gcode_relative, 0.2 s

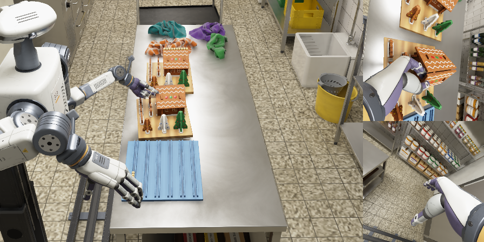R 365 -507 1430, 0 0 -100, 100 0 0, 96, tips 15 -12 123, 21 106 124, 4 106 125, -13 107 122, -28 104 102. L 419 637 986, 91 -33 -27, -3 -69 72, 10, tips 15 -32 124, 23 -58 125, 7 -57 125, -10 -43 56, -22 -40 53. Base. Camera 511 -1254 2189, 1 81 -59, 100 -1 1

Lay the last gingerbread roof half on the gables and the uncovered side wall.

T2 G91 G1 X0.0 Y0.0 Z0.0 A0.0 B0.0 C0.0 S21.5
T2 M100 (thumb) 0.0 1.4 -0.1
T2 M100 (index) 0.1 -3.2 0.0
T2 M100 (middle) 0.0 -3.4 0.0
T2 M100 (ring) 0.4 1.6 4.8
T2 M100 (little) 0.4 1.6 2.7
